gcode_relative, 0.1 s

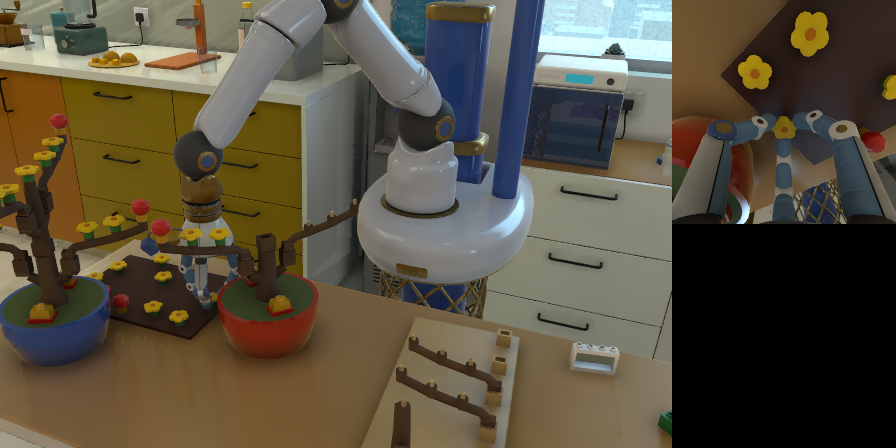R 454 -251 30, 0 0 -100, -93 -37 0, 23, tips 0 -19 145, 17 10 146, -17 9 145. Base. Camera 1198 289 585, -84 -35 -42, -39 92 1

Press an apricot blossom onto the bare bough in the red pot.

G91 G1 X0.0 Y0.0 Z5.0 A0.0 B0.0 C0.0 S8.1
